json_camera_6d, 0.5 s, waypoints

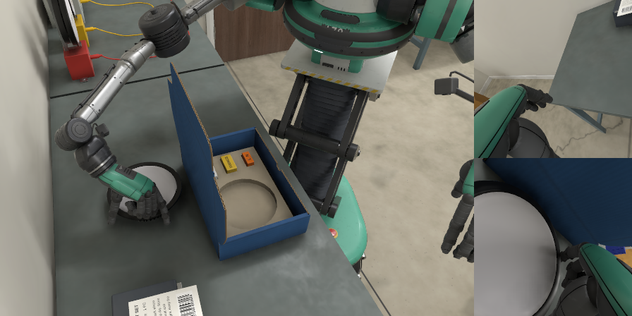R -206 131 789, -2 92 39, 100 1 2, 71, tips 15 -12 123, 15 105 123, 7 43 75, -10 40 66, -22 39 59. L 342 95 585, -1 69 72, 44 -64 63, 96, tips 15 12 123, 21 -106 124, 4 -106 125, -12 -107 122, -28 -104 102. Base. Camera 687, 1 -70 -72
{"right": {"position": [-0.206, 0.131, 0.789], "rotation": [-0.015, -0.389, 0.921, 1.000, 0.012, 0.022], "gripper": 0.071, "thumb": [0.015, -0.012, 0.123], "index": [0.015, 0.105, 0.123], "middle": [0.007, 0.043, 0.075], "ring": [-0.010, 0.040, 0.066], "little": [-0.022, 0.039, 0.059]}, "left": {"position": [0.342, 0.095, 0.585], "rotation": [-0.898, -0.322, 0.301, 0.441, -0.644, 0.626], "gripper": 0.096, "thumb": [0.015, 0.012, 0.123], "index": [0.021, -0.106, 0.124], "middle": [0.004, -0.106, 0.125], "ring": [-0.012, -0.107, 0.122], "little": [-0.028, -0.104, 0.102]}, "base": [0.000, 0.000, 0.000]}

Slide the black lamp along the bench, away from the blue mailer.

{"right": {"position": [-0.223, 0.072, 0.846], "rotation": [-0.194, -0.545, 0.816, 0.981, -0.124, 0.150], "gripper": 0.072, "thumb": [0.015, -0.012, 0.123], "index": [0.015, 0.105, 0.124], "middle": [0.007, 0.043, 0.075], "ring": [-0.010, 0.040, 0.065], "little": [-0.021, 0.039, 0.059]}, "left": {"position": [0.342, 0.094, 0.584], "rotation": [-0.898, -0.322, 0.301, 0.441, -0.643, 0.626], "gripper": 0.096, "thumb": [0.015, 0.012, 0.123], "index": [0.021, -0.106, 0.124], "middle": [0.004, -0.106, 0.125], "ring": [-0.012, -0.107, 0.122], "little": [-0.028, -0.104, 0.102]}, "base": [0.000, 0.000, 0.000]}
